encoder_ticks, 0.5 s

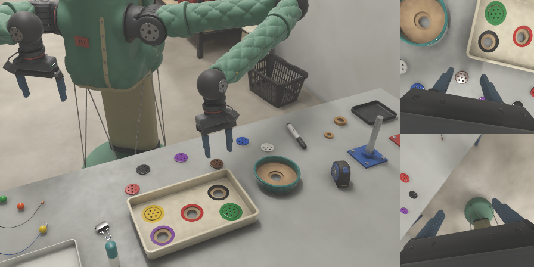R joints 104 23 -83 108 -74 97 -93, 637 73 228, 0 0 -100, 0 -100 0, 110. L joints -3 104 -1 119 86 -73 67, 619 599 80, 22 15 -96, 57 -82 1, 62. Torso joints 505. Camera 1531 729 852, -78 -16 -61, -20 98 -1
3235,2313,1102,3278,1208,3156,986,110,2017,3233,2041,3403,3028,1218,2806,62,505

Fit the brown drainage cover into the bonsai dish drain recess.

3235,2313,1101,3278,1208,3156,986,110,2077,3219,1953,3438,2995,1229,2832,62,505
